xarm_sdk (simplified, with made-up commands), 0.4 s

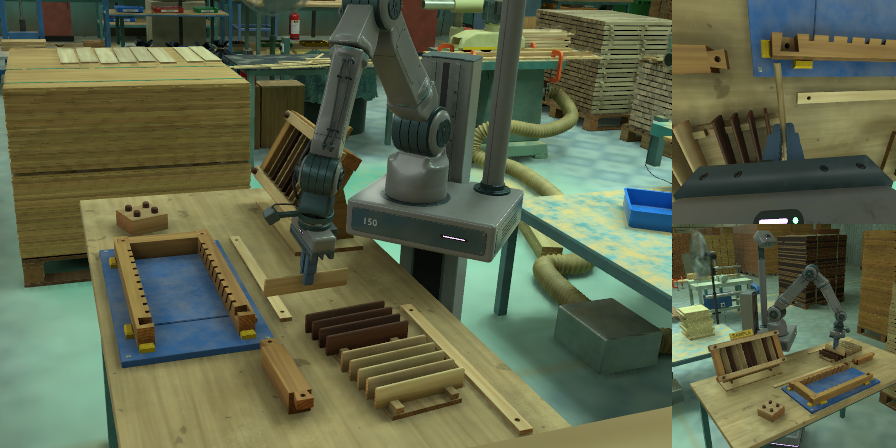R 485 -72 123, -11 -15 -98, -64 -75 18, 6. Base. Camera 1730 534 754, -86 -38 -35, -42 91 4
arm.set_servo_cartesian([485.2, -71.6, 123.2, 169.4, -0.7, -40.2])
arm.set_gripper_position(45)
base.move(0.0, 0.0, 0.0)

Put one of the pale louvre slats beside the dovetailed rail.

arm.set_servo_cartesian([463.2, -177.5, 125.4, 162.5, -1.7, -40.9])
arm.set_gripper_position(4)
base.move(0.1, 0.0, 0.0)
